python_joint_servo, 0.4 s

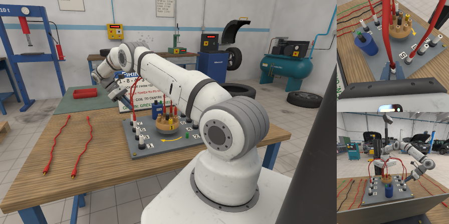R joints 11 69 45 -25 100 144, 655 -216 124, -59 -32 -75, -47 88 -1, 13. Torso joints 527. Base. Camera -31 344 475, 56 -72 -40, -79 -61 0
arm.servo_j([0.198, 1.199, 0.790, -0.445, 1.737, 2.520])
arm.gripper.move(0.013)
torso.move(0.527)
base.move(0.000, 0.000, 0.000)

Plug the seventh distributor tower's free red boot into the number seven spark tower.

arm.servo_j([0.200, 1.200, 0.797, -0.443, 1.726, 2.522])
arm.gripper.move(0.000)
base.move(0.000, 0.000, -0.001)
